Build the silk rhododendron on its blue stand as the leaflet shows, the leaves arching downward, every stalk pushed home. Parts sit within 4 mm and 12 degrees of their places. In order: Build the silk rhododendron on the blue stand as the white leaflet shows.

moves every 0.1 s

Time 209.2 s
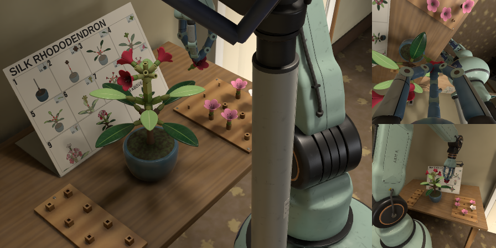C542 R506680514504597476573481434000t500489646i505503646m494503646e536581457

R488473455509504515500
R491477455510505515500
R493480454510505515500
R495486457509505514500
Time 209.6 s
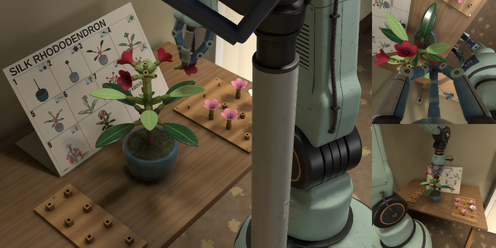C542 R502670494481598492569508428000t500489646i505503646m494503646e549572429

R495491462508505513500
R491498476506505511500
R488504489504504508500
R490505499502502504500
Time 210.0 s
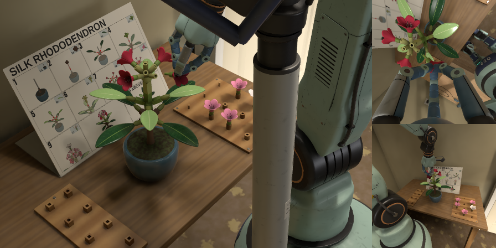C542 R498668483465594504561526425000t500489646i505503646m494503646e558571413

R493504503
hold
R499500501
hold
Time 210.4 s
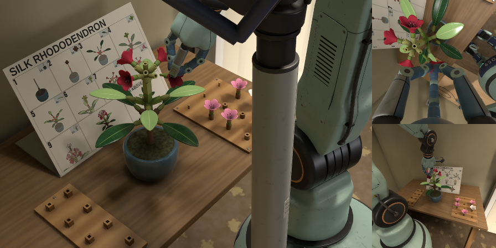C542 R496669484464593504561527425000t500489646i505503646m494503646e558571414

hold
hold
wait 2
R497502502499500499500
R494503503498500498500
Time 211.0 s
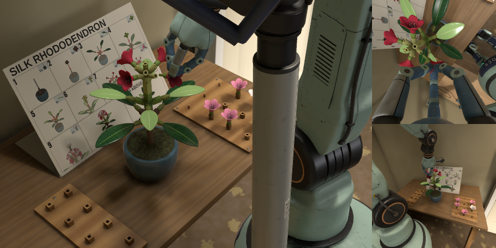C542 R495670484465594503561525425000t500489646i505503646m494503646e557571415

R493504504498499497500
R495503503
R495502503499500499500
R496502503
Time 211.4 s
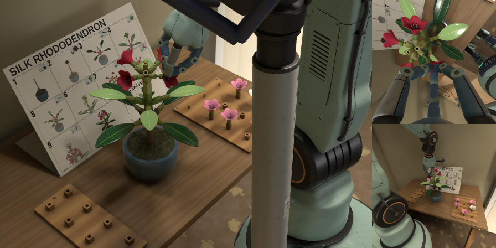C542 R493671486468595501562522425000t500489646i505503646m494503646e555571420

R497502502
R499501501
hold
hold
